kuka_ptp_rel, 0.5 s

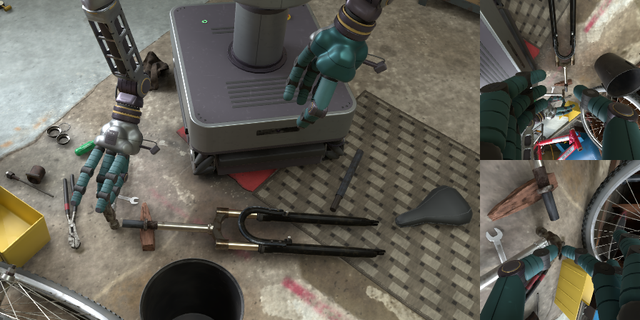R joints 69 116 -5 57 -31 -55 -10, 406 -537 113, 65 -33 -69, 60 -34 73, 5, tips 0 -19 232, 37 124 232, 0 15 234, -37 124 233. L joints -9 72 -9 114 135 8 35, 501 -16 512, 0 -28 -96, 96 -26 8, 59, tips 0 45 232, 37 -42 235, 0 -42 235, -37 -41 235. Torso joints 16. Camera 1372 -420 1402, -62 18 -76, 20 98 7

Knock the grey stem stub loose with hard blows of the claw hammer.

R: PTP_REL {A1 -1.95, A2 0.07, A3 -2.59, A4 0.71, A5 -1.07, A6 -0.70, A7 -4.07}
R: GRIP(0.0)
L: GRIP(58.9)
